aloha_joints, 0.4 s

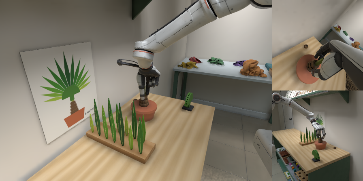R joints 16 34 90 -63 62 84, 660 -297 941, 1 0 -100, 3 -100 0, 49, tips 21 31 177, 34 101 178, 9 100 178, -14 61 83, -31 58 74. Torso joints 539. Base. Camera 490 480 1315, 24 -88 -40, -96 -26 -1
[0.279, 0.598, 1.566, -1.093, 1.082, 1.461, 0.36, 0.021, 0.031, 0.177, 0.034, 0.101, 0.178, 0.009, 0.100, 0.178, -0.014, 0.061, 0.083, -0.031, 0.058, 0.074, 0.539, 0.000, 0.000, 0.000]

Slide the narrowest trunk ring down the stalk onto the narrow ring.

[0.279, 0.570, 1.555, -1.084, 1.113, 1.418, 0.38, 0.021, 0.030, 0.177, 0.034, 0.102, 0.178, 0.009, 0.102, 0.178, -0.014, 0.057, 0.094, -0.030, 0.055, 0.084, 0.539, 0.000, 0.000, 0.000]
